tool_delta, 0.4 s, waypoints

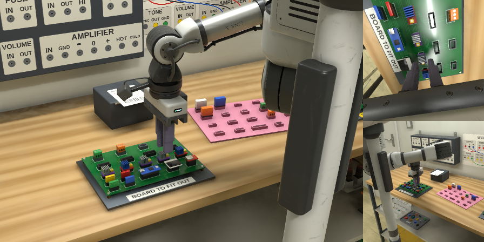R -27 569 966, 0 100 0, -48 0 88, 20. Base. Camera 628, 1 47 88, 100 -2 0

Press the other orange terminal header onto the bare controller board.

R355531483500500507503 B500500500
